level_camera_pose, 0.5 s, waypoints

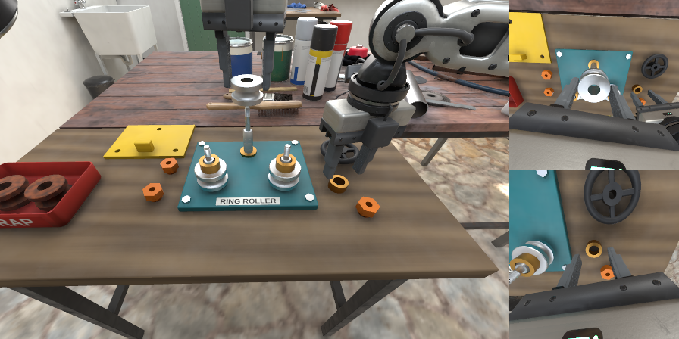R 159 250 270, 0 100 -1, 98 1 21, 49. L -13 130 359, 0 100 0, 98 0 -18, 55. Base. Head 0 43. Camera 1099, 0 68 73, 100 0 0
R540563318500600499598501521049 L497532340500600500598500482055 B500500500 E500500

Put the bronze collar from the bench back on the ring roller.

R540571318500600500598500521049 L497542340500600500598500482045
